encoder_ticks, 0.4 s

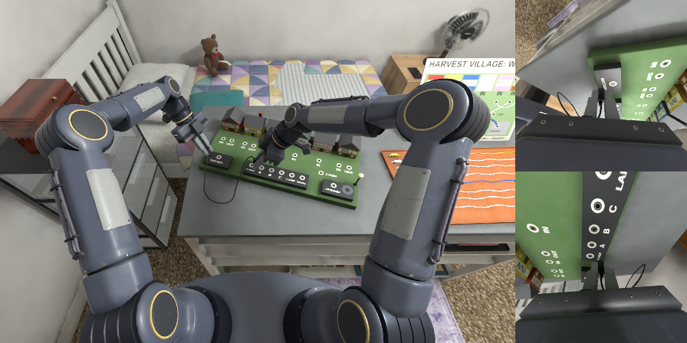R joints -2 48 15 90 0 41 -76, 508 2 92, 1 52 -85, -100 3 1, 11. L joints 13 57 18 58 -9 83 -118, 558 172 95, -28 -44 -86, 84 -54 0, 11. Torso joints 538. Base. Head 0 54. Camera 37 0 696, 58 0 -81, 0 -100 0
2030,2590,2222,3071,2042,2513,1184,11,2201,2700,2256,2704,1945,2995,704,11,538,0,0,2048,2048,2668

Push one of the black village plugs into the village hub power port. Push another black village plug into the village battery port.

2019,2634,2217,3005,2036,2530,1187,0,2171,2744,2256,2655,1944,2995,723,0,538,0,0,2048,2049,2668
